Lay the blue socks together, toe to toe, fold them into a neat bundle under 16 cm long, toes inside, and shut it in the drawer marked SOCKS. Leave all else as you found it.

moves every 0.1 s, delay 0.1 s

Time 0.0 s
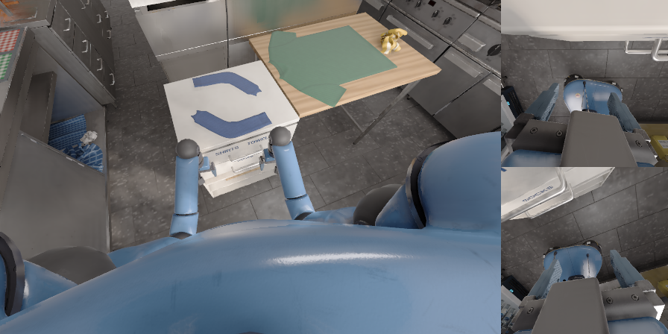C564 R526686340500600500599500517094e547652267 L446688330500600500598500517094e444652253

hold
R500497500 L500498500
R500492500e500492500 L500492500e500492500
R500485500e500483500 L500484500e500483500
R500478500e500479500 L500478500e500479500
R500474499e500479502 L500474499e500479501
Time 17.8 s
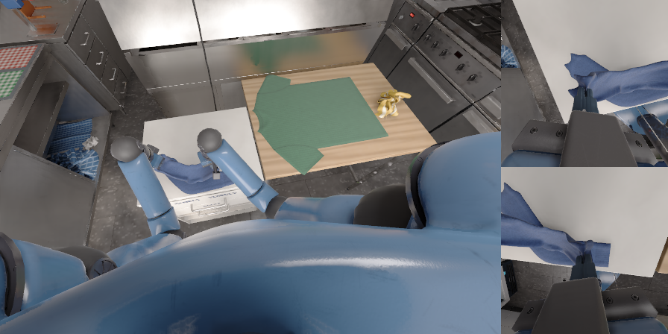C564 R462670330483598513592510537004e526648277 L401666336488595528586524456003e436651257

R510498471499513506500 L483510508494519504500
R506499481500508505500 L490506504494512502500
R503499490500504504500 L496502502496507501500
R502500496500502502500 L499500501
hold
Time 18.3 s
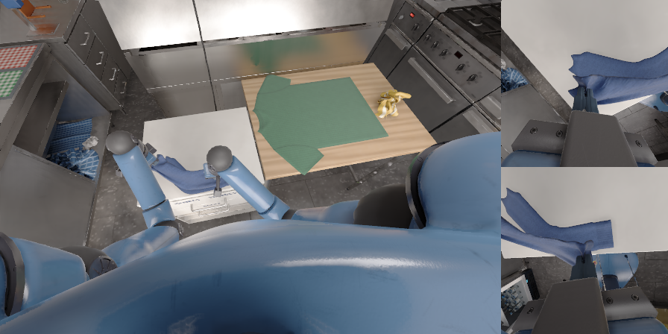C564 R465669321477596516595518524004e534651269 L396669339490597522574522436003e433649262

R500500500
hold
hold
L500500500
hold
R500502500500500499500 L500502500499500500500
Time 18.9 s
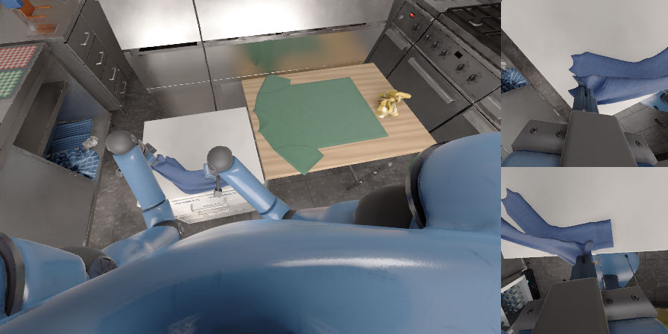C564 R465669321478596516595518524004e534651269 L396669339490597522574523436003e433649262

R500506500499500498500 L500506499497500499500
R500513500497500495500 L500513499495500498500
R500522501494500492500 L499522500493500497500
R500527502493501490500 L500528502492500496500
R500528506494501491500 L501529506490500495500
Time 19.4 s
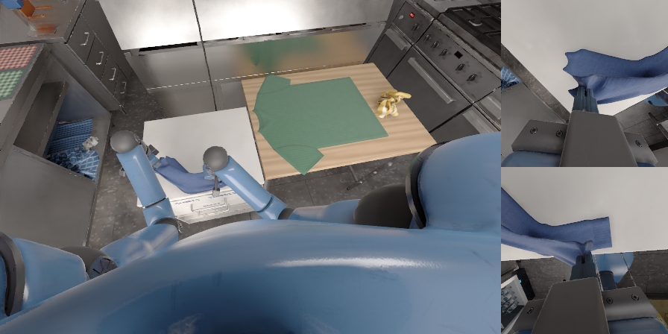C564 R465677321487599510597511523004e532650271 L396677339493599514575514435003e432649263

R501526509494500492500 L502527509490500495500
R503524511494500493500 L503524511492500496500
R504522512496500494500 L504522512496500498500
R504521513 L504521512498500499500
R503518511 L503518511
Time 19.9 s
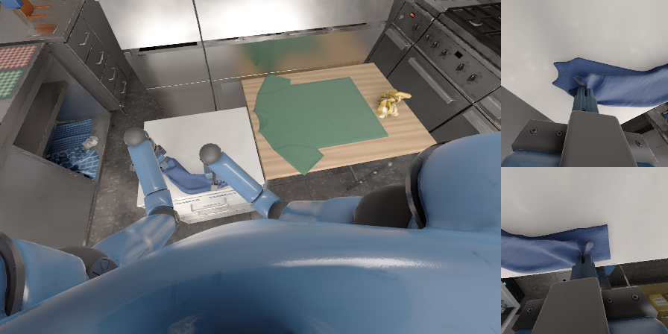C564 R466691326501600500598499522004e527648276 L397691344500600500575500434003e430646271

R502514506 L502514507
R501510503500500500536 L501509503501500500537
R502505501 L499504501
R503501501 L498501502
R505500501 L496501503
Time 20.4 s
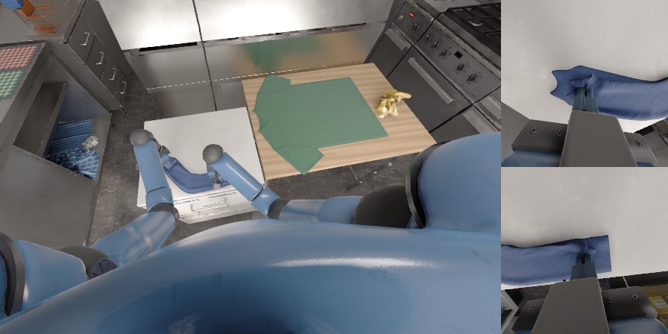C564 R467696329500600500597500522005e526648278 L398696347500600500575500434003e429645274

R506500501 L495501504
R506500502 L495501505
R506500502 L495501504
R505500501 L496500503
R503498501 L497498502
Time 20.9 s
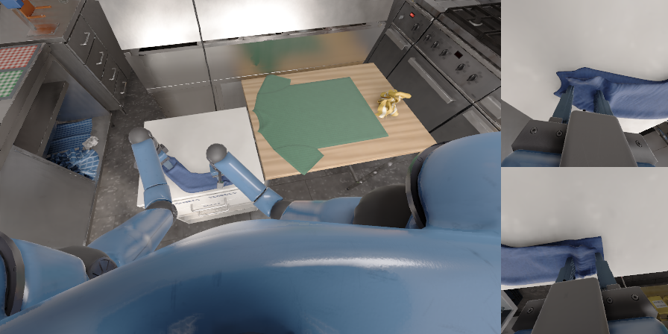C564 R470697330500600500598500522040e529648277 L395697349500600500575500434040e427643277

R502493500 L498494501
R502486500500501500500 L499486501
R504478501500502500500 L500474502500499500500
R510476502501505501500 L504464503502496501511
R521482502503511504500 L510456506507490503500
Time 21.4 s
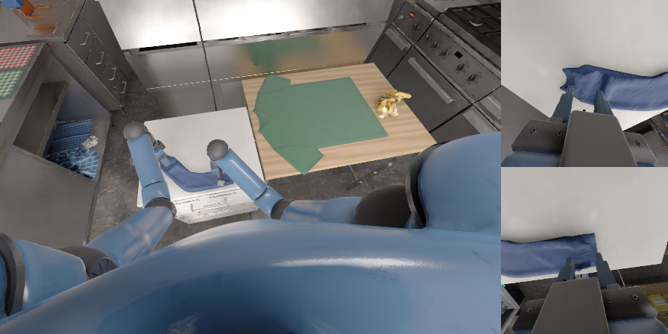C564 R472689330500600500598500520040e529648277 L395688350500600500576500435040e427642278

R533490504505518505500 L515452508512486504521
R544494506504525505500 L517452509516484503500
R552495507503530504500 L517454510517484502521
R557496508501533502500 L515461509516486501500
R557496508500534502500 L511471507512489501500
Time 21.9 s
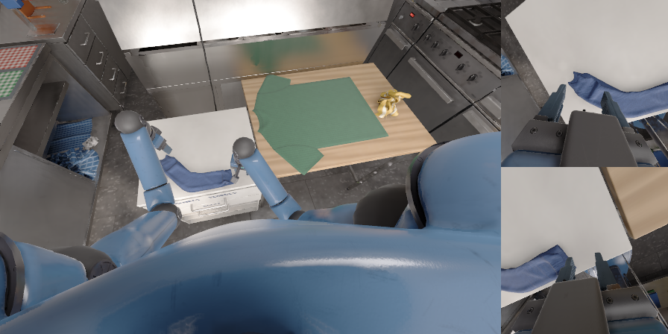C564 R497684334494599509595508470040e543652267 L403661355491596527591519463068e431645274

R555496508501532502500 L506481505506493500500
R549497507502528502503 L503489503502497499500
R540498506502524501500 L502496501501499499500
R531498505501518500500 L501499500500500499503
R520498503500511500500
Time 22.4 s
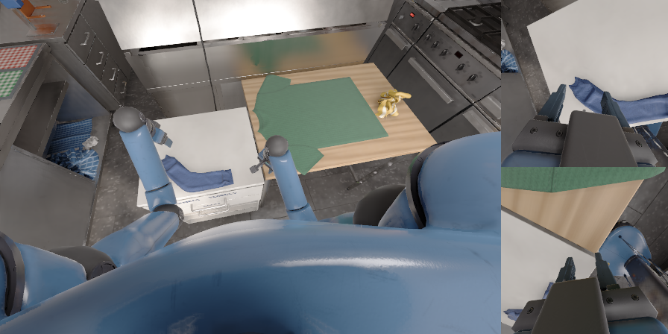C564 R521682336495599513571513431040e549653259 L406656356489594533593521471068e432645274

R511499502500506500500 L499500500500500500500
R504500501500503500500
L500500500500500500503
hold
hold
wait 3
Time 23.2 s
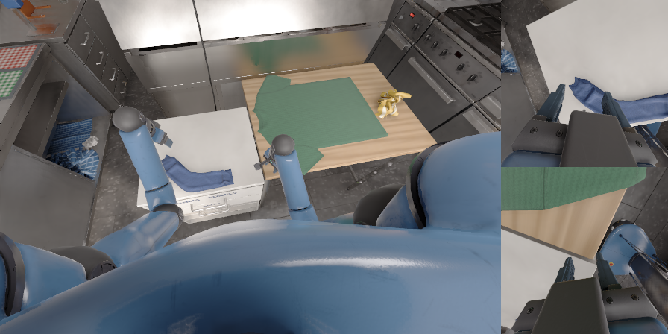C564 R525682337496599513565513425043e550653258 L406656357490594532593520471071e432645274

hold
B497504500
B492510500
B487517500
B484522501
B480527501
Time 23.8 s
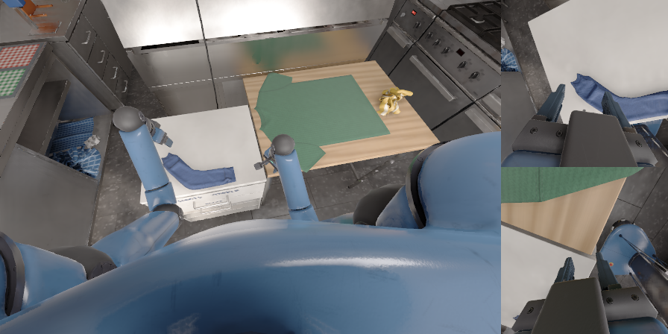C564 R525682337496599513565513425043e550653259 L405656356489594532593521471071e432645275

B477531501
B474535500
B472537500
B470539501
R500499499 B470540501
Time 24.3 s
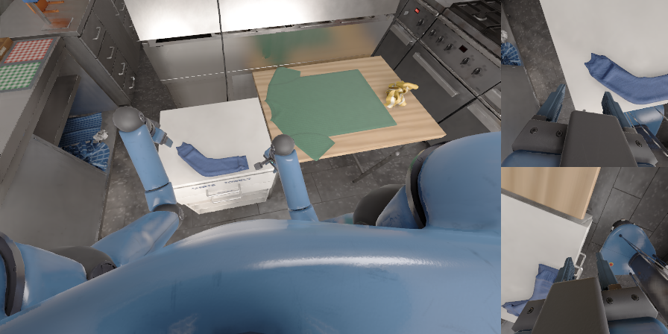C564 R525682337496599513565513425043e551653260 L406656356490594532593520471071e434645276

B470541501
B470540501
B471539501
B473536501
B475533501
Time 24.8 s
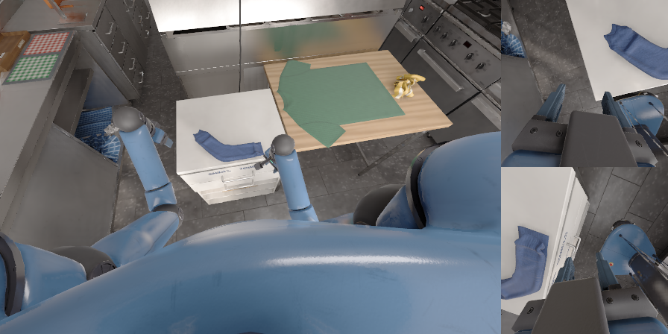C564 R525682337496599514565513425043e550653259 L406656357490594532593520471071e433645275

B478529500
B481525500
B485520500
B490514501
B494508500
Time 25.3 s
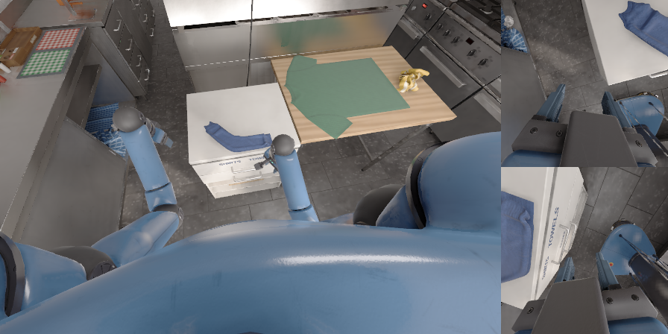C564 R525682338496599514565513425043e551653260 L406656357490594533593520471071e434645276

hold
hold
hold
hold
hold
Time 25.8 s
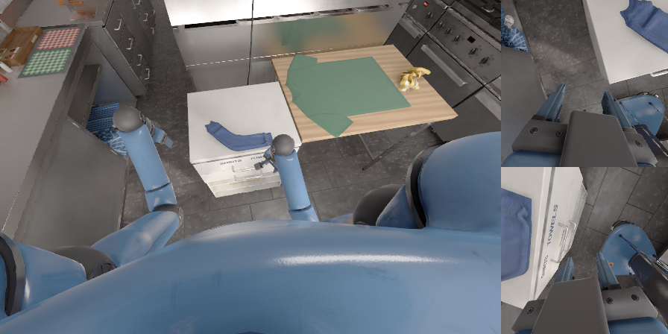C564 R525682337496599513565513425043e549653258 L405656356490594532593520471071e432645274

hold
hold
hold
hold
R500501500 L501501500
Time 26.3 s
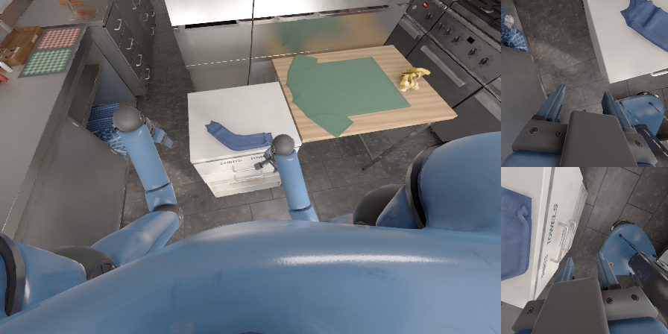C564 R525682337496599513565513425043e550653259 L406656357490594532593520471071e432645275

R500505500e500505500 L500505500e500505500
R500512499e500513500 L499512500e500513500
R500519499e500519500 L499519500e500519500
R500524500e500521499 L500524500e501522498
R500525501e500521499 L501525500e501522498
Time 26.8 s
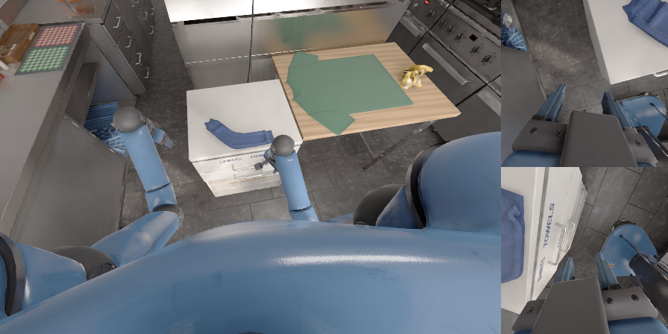C564 R525683337496599513565513425043e550653258 L406657357490594532593520471071e433645274

R500523500e500521499 L501523500e501521498
R500520499e500520500 L500520500e500520500
R500519499e500520500 L500519499e500520500
R500518500e500520500 L500519499e500520500
R500519500e500520500 L500519500e500520500
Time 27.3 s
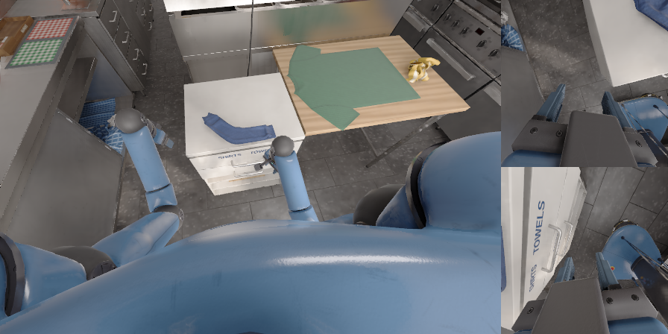C564 R525684337496599513565513425043e550653258 L406657357490594532593520471071e433645274

R500520500e500520500 L500520500e500520500
R500517500e500520501 L500517500e499519502
R500510500e499518503 L500510500e499516504
hold
hold
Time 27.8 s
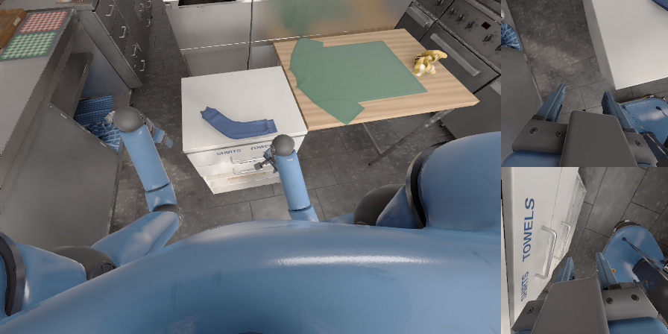C564 R525682337496599513565513425043e550653258 L406655357490594532593520471071e432644274

hold
hold
hold
R500503501501501501500 L505501502
R500507501502503503500 L512501505500500499500
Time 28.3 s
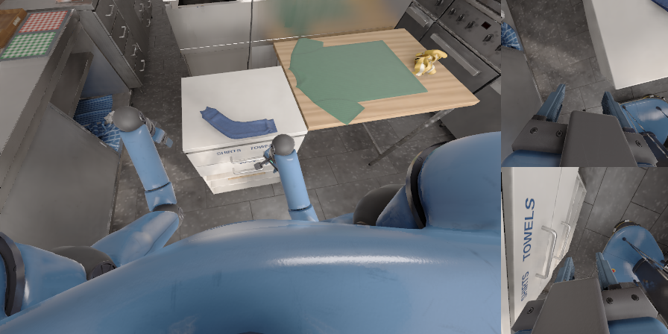C564 R525682337496599514564514425043e550653258 L406656357490594532593520471071e433645275

R499512502504505506500 L523501510501501498500
R499518503506507509500 L534500514501501497500
R498524504508509513500 L545501518499501497500
R498529505510511516500 L552501522497501496500
R497533507510512519500 L555502523496502495500
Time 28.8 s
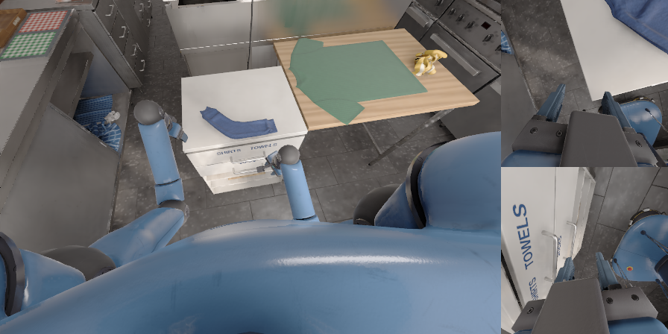C564 R524692339482595525551531420043e552653250 L424656364494595532594516469071e437644278

R495535508510512520500 L556502524496502496500
R493537510509511518500 L556502524496501496500
R491538513507509516500 L555501523495501497500
R489536515505506512500 L555501523492501498500
R487533516504504508500 L554501523488501499500
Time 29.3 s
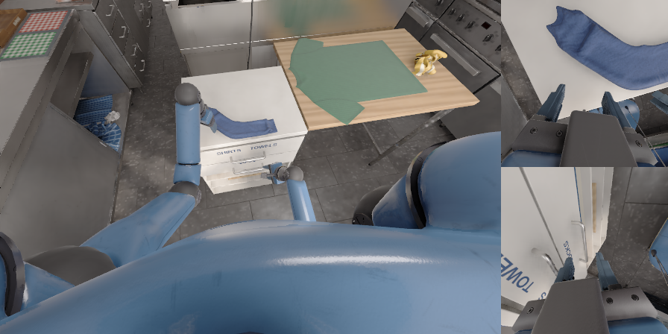C564 R520714346459579546519556420043e552652241 L458657378501598520594506466071e450634294

R486528515502502505500 L546501521485501500500
R488523514501501503500 L537501517485501501500
R491516510 L526500511490501501500
R494509505 L516499505
R496503502 L507499502
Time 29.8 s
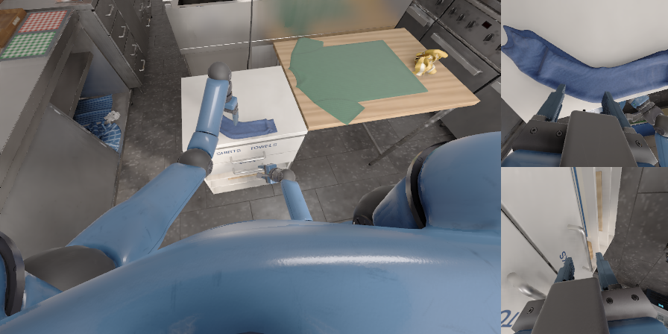C564 R514725351456576548514559420043e551653248 L475658385500600500593500464071e459618309

R499501500
hold
R500500500 L500500500
L500501500
L500506500
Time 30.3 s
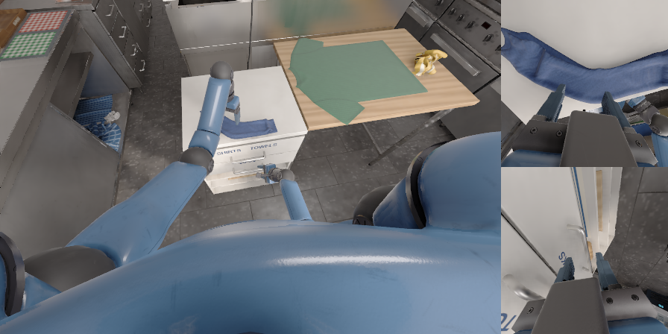C564 R514725352456576548514559420043e551653250 L477658386500600500593500464071e460617310

L500512499
L500520499500501500500
L500526500
L500523500500501500500
L500515500500501500460
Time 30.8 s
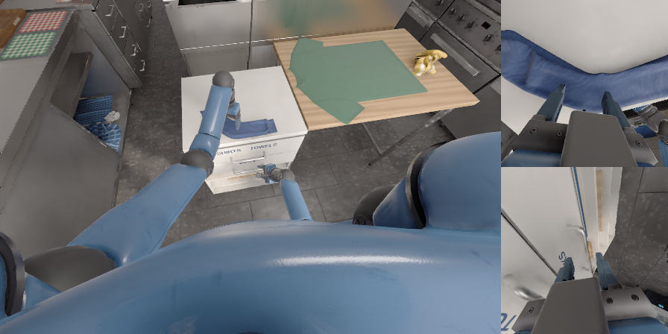C564 R514725352456576548514559420043e551653250 L477669386500600500593500462071e460618308

L500507500500500500490
L500503499500500500490
L499504499500500500490
L499504500500500500490
L499503500499500500490
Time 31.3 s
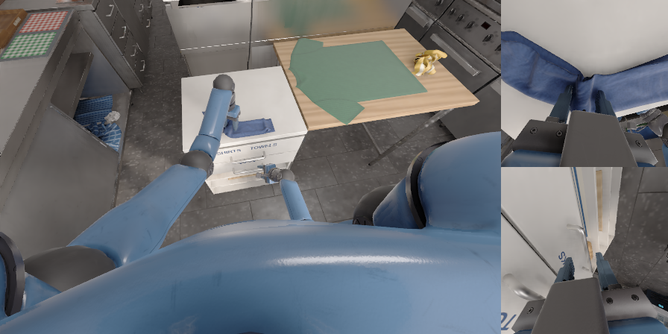C564 R514725352456576548514559421043e551653250 L477670386500600501593500462043e459619309

L500503499499500500490
L500504499500500500490
L500504499500500500490
L500503499499500500490
L499503499499500500490
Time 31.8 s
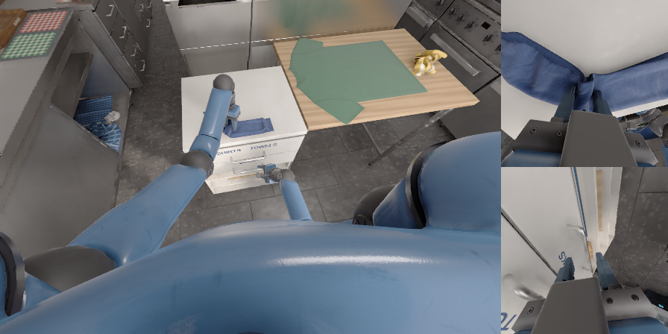C564 R514725352456576548514559421043e551653250 L477669386500600500593500462050e460618309

L499504500500500500490
L500504500500500500490
L500503499499500500490
L500503499499500500490
L499504499500500500490
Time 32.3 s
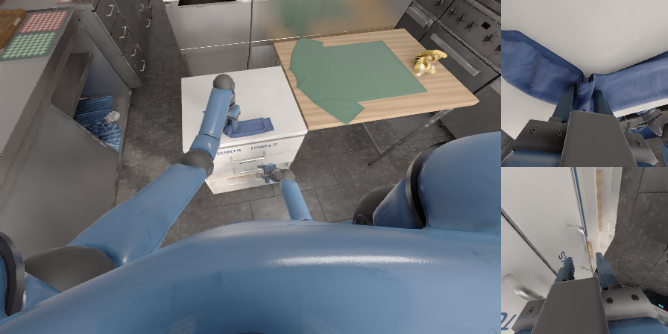C564 R514725352456576548514559421043e551653250 L477669386500600500592500462040e460618309

L499503499500500500490
L499503499499500500490
L500504499499500500490
L500504499500500500490
L500503499500500500490
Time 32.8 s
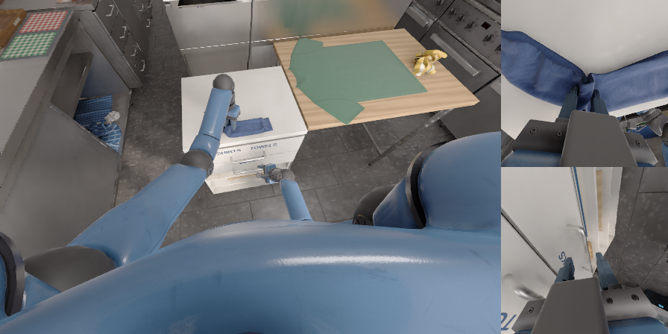C564 R514725352456576548514559421043e551653250 L477669386500600500592500462014e459619309

L499503500499500500493
L499504500499500500491
L500504499500499500493
L500503499
hold
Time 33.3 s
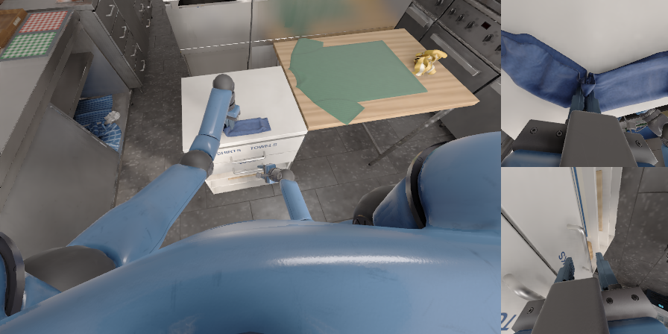C564 R514725352456576548514559421043e551653250 L477669386500600500593500463008e459618309

hold
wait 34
L500500500500499498500
L500496501500498495500
L501487503500495490500
L502477505501492485500
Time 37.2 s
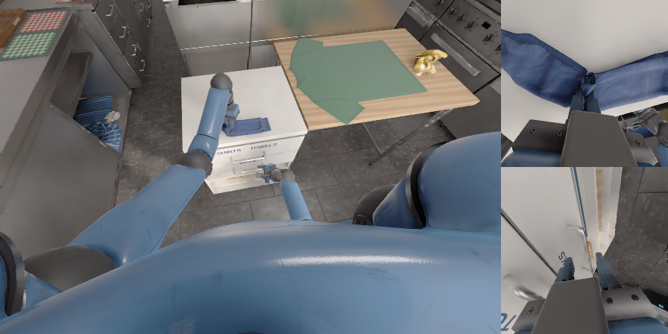C564 R514725352456576548514559420043e551653250 L477667387508600500594492466008e457619308

L503468507501488481500
L503462509499486478500
L505457514497483477500
L507454518494481477500
L508454520492481477500
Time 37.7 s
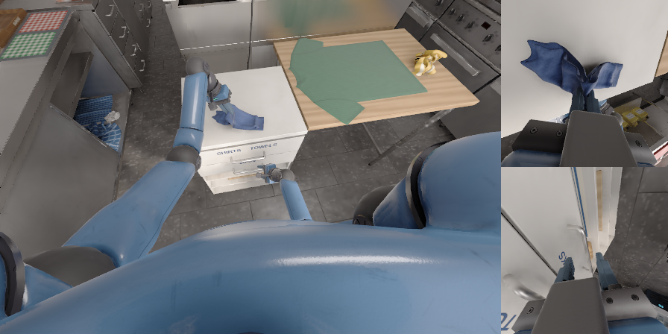C564 R514725352456576548514559420043e552653250 L480646393546589505589455495008e449614313

L508454520491481478500
L507454519489482478500
L506454519488484478500
L505460517489487481500
L504468514491489485500
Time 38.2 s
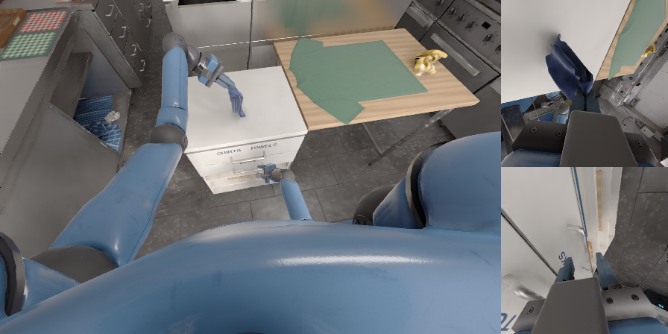C564 R514725352456576548514559420043e551653250 L483623403573568508563428529008e443603320

L504478509493493489500
L502486505496496493500
L501493502
L500498501500499499500
hold
